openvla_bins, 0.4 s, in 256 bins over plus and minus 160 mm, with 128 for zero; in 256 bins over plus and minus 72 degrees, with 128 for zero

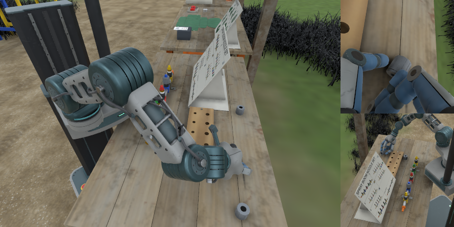R 215 161 672, 48 19 86, 75 42 -51, 47, tips 0 -33 157, -23 0 98, 0 33 157, 12 0 135. Base. Camera 588, -2 -76 -65

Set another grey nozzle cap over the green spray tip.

128 128 128 128 128 128 57 128 134 128 128 128 128 128 125 129 128 128 128 128 128 128
